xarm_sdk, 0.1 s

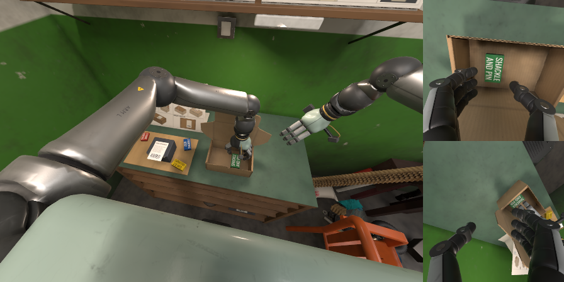R 559 -249 1058, 10 32 -94, -73 66 15, 65, tips 0 -42 145, 23 41 147, 0 41 147, -23 41 147. L 515 -45 904, 1 -3 -100, -1 100 -3, 58, tips 0 39 145, 23 -37 147, 0 -37 147, -23 -37 147. Base. Head 11 54. Camera 127 12 1531, 57 12 -81, 20 -98 0
right.set_servo_cartesian([558.7, -248.8, 1058.1, 171.0, 17.5, -134.7])
right.set_gripper_position(438)
right.move_thumb(0.0, -42.0, 144.8)
right.move_index(23.0, 40.8, 146.6)
right.move_middle(0.0, 40.7, 146.5)
right.move_ring(-23.0, 40.6, 146.7)
left.set_servo_cartesian([514.8, -45.1, 904.2, -178.1, 0.7, -179.4])
left.set_gripper_position(394)
left.move_thumb(0.0, 38.7, 145.0)
left.move_index(23.0, -36.9, 146.6)
left.move_middle(0.0, -37.4, 146.7)
left.move_ring(-23.0, -37.1, 146.6)
base.move(0.0, 0.0, 0.0)
head.move(11.5, 54.4)

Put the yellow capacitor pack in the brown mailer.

right.set_servo_cartesian([558.9, -248.6, 1058.0, 171.0, 17.5, -134.8])
right.set_gripper_position(441)
right.move_thumb(0.0, -42.5, 144.8)
right.move_index(23.0, 41.1, 146.6)
right.move_middle(0.0, 40.2, 146.6)
right.move_ring(-23.0, 41.4, 146.7)
left.set_servo_cartesian([505.9, -14.6, 930.9, -178.2, 0.7, -172.4])
left.set_gripper_position(400)
left.move_thumb(0.0, 38.9, 145.0)
left.move_index(23.0, -37.2, 146.6)
left.move_middle(0.0, -38.0, 146.8)
left.move_ring(-23.0, -37.2, 146.7)
base.move(0.1, 0.0, 0.0)
